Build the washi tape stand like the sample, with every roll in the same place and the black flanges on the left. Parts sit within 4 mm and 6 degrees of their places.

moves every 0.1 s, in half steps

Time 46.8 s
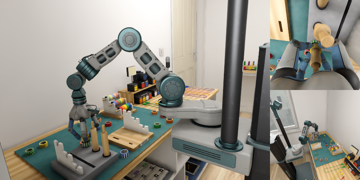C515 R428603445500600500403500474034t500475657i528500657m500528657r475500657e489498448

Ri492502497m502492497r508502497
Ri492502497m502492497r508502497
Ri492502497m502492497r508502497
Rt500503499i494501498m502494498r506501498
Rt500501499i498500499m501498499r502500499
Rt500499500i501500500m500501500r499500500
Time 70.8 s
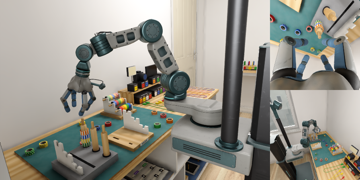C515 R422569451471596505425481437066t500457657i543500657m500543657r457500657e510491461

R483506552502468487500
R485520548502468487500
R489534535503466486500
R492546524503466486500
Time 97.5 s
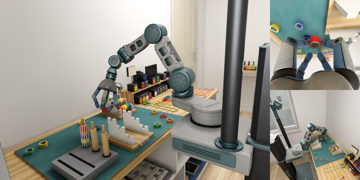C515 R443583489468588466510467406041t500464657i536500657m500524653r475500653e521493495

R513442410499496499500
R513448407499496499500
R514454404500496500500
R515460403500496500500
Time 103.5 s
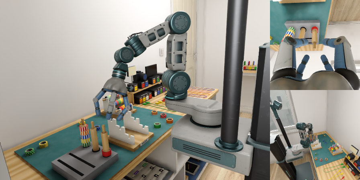C515 R464573432470589465514468406067t500457658i543500657m500543657r458500657e543484471

R570530577502506496500e563502537
R572530578503506497500e563500542
R572528581503506497500e561500541
R570528579502508496500e559498532
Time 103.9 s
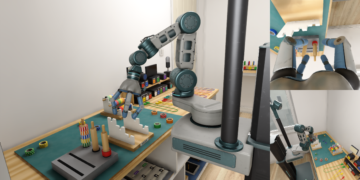C515 R479579449471590468509469405067t500457658i543500657m500543657r458500657e557484479

R570528577502508496500e557498525
R570528577504506496500e556498518
R570528579504506496500e553500513
R569530578503506497500e549500508
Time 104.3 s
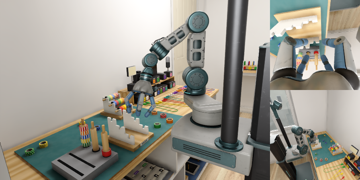C515 R494586465471591471503471404067t500457658i543500657m500543657r458500657e569484484

R569528578503508497500e545500504
R570528579503508497500e541502502
R570528579502508496500e537504501
R572528578502506496500e534506504
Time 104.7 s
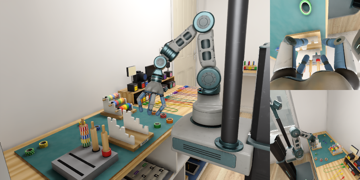C515 R509592482471592474498472404067t500457658i543500657m500543657r458500657e578485484

R570528579503506497500e530508505
R572528578503508497500e527510508
R570530579503508497500e525510512
R568528577503508497500
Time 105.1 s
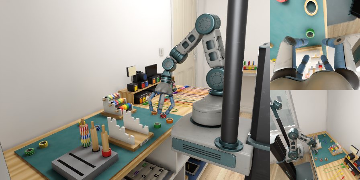C515 R524598499472593477493474404067t500457658i543500657m500543657r458500657e583487486

R563526572503506497500
R552522561503506497500
R539516543503504497500
R523510525
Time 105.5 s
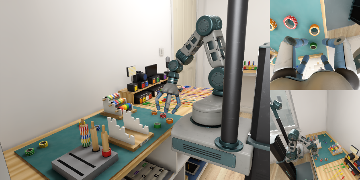C515 R533602509472594479489475404067t500457658i543500657m500543657r458500657e586488490

R510504510501502499500
hold
hold
hold
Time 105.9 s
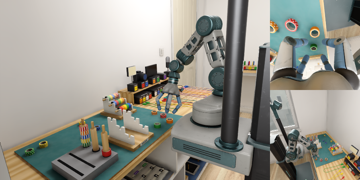C515 R535602511472594480488476404067t500457658i543500657m500543657r458500657e586488491

hold
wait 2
R499516501t500498500i502500500m500502500r498500500
R499534501
R500552500r498500500
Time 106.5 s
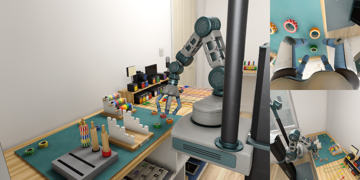C515 R534606511472594480488476404069t500456658i544500657m500544657r457500657e584489493

R501560499
R501552499
R500538500
R500520500
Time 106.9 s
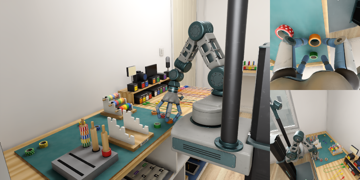C515 R534617511472594479488475404070t500455658i545500657m500545657r456500657e579494500

hold
hold
hold
Rt500511500i489500500m500489500r511500500
Rt500504499i496500499m500496499r504500499
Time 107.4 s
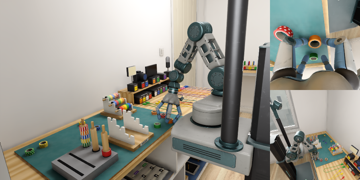C515 R534617511472594480488476404067t500457658i543500657m500543657r457500657e578494500

Rt500504500i497500500m500496500r503500500
Rm500495500r504500500
Ri501500500m500496500r503500500
Rm500496500r504500500
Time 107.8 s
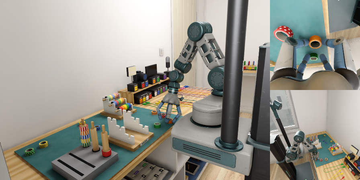C515 R534617511472594480488476404056t500461658i541500657m500536657r463500657e578494500

Rt500503499i498500500r501500500
Rt500506498i492500498m500495498r505500498
Rt500508497i487500497m500490497r509500497
Rt500508498i487500497m500490497r510500497
